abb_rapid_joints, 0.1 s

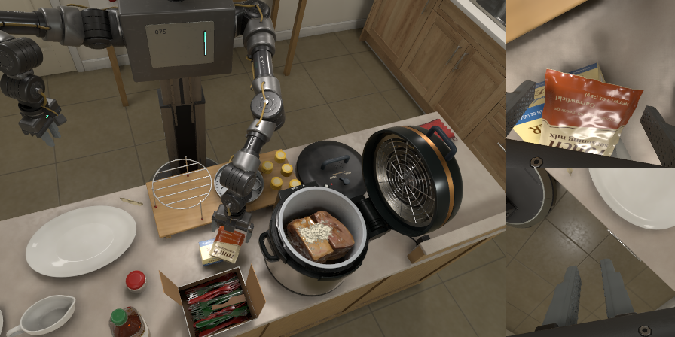R joints 145 64 -132 132 -83 22 88, 369 -423 351, 0 0 -100, 89 -46 0, 22. L joints 81 -2 -107 42 -64 4 105, 665 70 88, 13 -7 -99, 52 85 1, 110. Torso joints 928. Base. Camera 1152 -90 1245, -52 21 -82, 24 97 10
T_ROB_R: MoveAbsJ [144.9,63.8,-131.6,131.6,-82.8,22.3,88.4], vmax, fine, tool0;
T_ROB_R: g_MoveTo 22.4;
T_ROB_L: MoveAbsJ [81.3,-1.9,-107.3,41.9,-63.9,3.7,105.5], vmax, fine, tool0;
T_ROB_L: g_MoveTo 110.0;
Set_torso [928.5];
Set_base [0.0,0.0,0.0];

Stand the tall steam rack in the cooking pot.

T_ROB_R: MoveAbsJ [145.0,63.8,-131.6,131.7,-82.9,22.3,88.5], vmax, fine, tool0;
T_ROB_L: MoveAbsJ [85.4,0.8,-104.1,50.1,-68.1,2.3,107.1], vmax, fine, tool0;
T_ROB_L: g_MoveTo 107.0;
Set_base [0.1,0.0,0.0];
